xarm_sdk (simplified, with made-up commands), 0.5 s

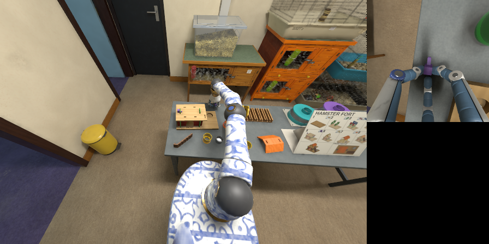R 752 -59 20, 18 -17 -97, -92 31 -22, 16, tips 0 -15 147, 11 9 147, -17 10 146. Base. Camera 12 156 784, 58 4 -81, 7 -100 0
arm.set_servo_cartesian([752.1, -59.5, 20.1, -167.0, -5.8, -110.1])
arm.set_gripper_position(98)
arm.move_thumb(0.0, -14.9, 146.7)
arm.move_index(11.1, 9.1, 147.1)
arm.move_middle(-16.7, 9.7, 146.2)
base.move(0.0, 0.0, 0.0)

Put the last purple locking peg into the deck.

arm.set_servo_cartesian([738.6, -52.1, 72.7, -169.0, 0.1, -132.0])
arm.set_gripper_position(8)
arm.move_thumb(0.0, -3.8, 141.3)
arm.move_index(-0.7, -5.7, 138.0)
arm.move_middle(-16.5, 9.7, 146.3)
base.move(0.0, 0.1, 0.0)
